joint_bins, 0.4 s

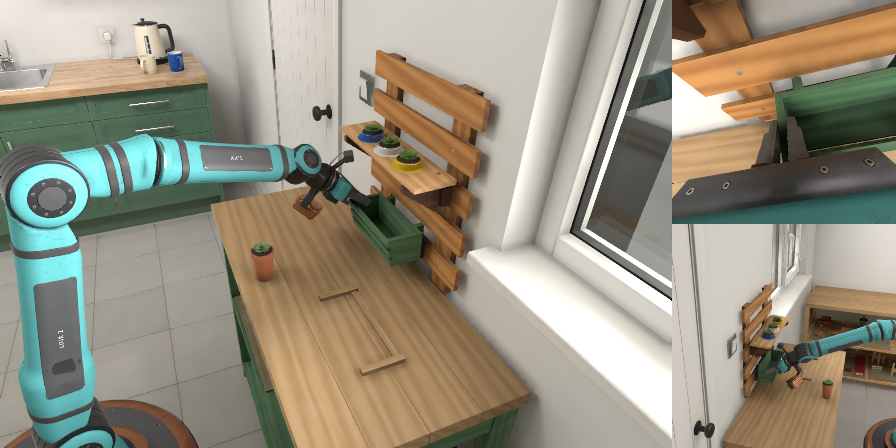R joints -4 7 101 -37 26 -135, 884 -6 138, 76 -21 -61, -26 -97 1, 11. Base. Camera 154 -843 767, 51 67 -54, 80 -61 0

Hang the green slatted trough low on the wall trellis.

128 129 131 123 125 133 1 128 128 128
